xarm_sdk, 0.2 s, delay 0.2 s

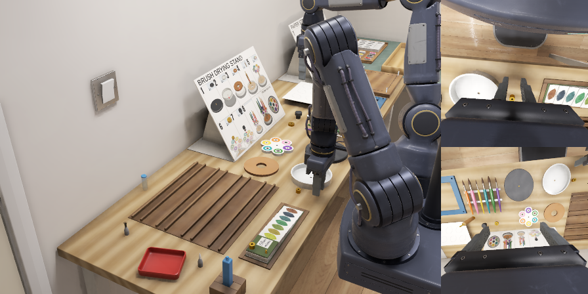R 441 -336 270, 0 0 -100, 0 100 0, 110. L 281 -40 31, 0 0 -100, 0 100 0, 26. Camera -48 1055 790, 45 -75 -48, -86 -51 -2
right.set_servo_cartesian([440.6, -335.6, 270.2, 180.0, -0.1, -180.0])
right.set_gripper_position(850)
left.set_servo_cartesian([280.8, -39.8, 31.0, 179.9, 0.0, -179.9])
left.set_gripper_position(201)

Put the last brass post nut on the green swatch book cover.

right.set_servo_cartesian([440.6, -335.5, 270.2, 180.0, -0.1, -180.0])
left.set_servo_cartesian([287.0, -40.5, 31.7, 179.8, -0.1, -173.3])
